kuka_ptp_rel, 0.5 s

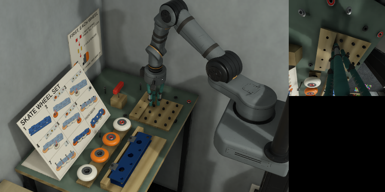R joints 21 -1 57 110 -3 15 5, 531 -170 31, 0 0 -100, -49 -87 0, 26. Torso joints 913. Base. Camera -27 1135 1304, 32 -68 -66, -90 -43 1

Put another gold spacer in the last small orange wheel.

PTP_REL {A1 -0.04, A2 -0.01, A3 0.54, A4 -0.71, A5 -0.05, A6 0.19, A7 0.01}
